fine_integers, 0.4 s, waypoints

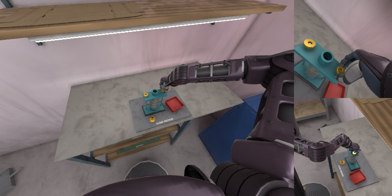R 513 -159 1089, -1 -1 -100, 98 21 -1, 20, tips 14 20 104, 20 53 106, 4 52 105, -8 34 50, -18 33 45. Base. Head -7 52. Camera 128 -12 1518, 61 -7 -79, -12 -99 0
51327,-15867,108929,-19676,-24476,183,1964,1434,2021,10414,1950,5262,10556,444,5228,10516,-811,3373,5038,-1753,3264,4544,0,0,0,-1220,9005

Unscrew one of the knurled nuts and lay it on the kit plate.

51303,-16065,108929,-11374,-29215,144,512,1123,3186,10122,1853,4323,10260,448,4516,10257,-811,3425,4816,-1771,3366,4348,-8,-31,-6,-1151,9017
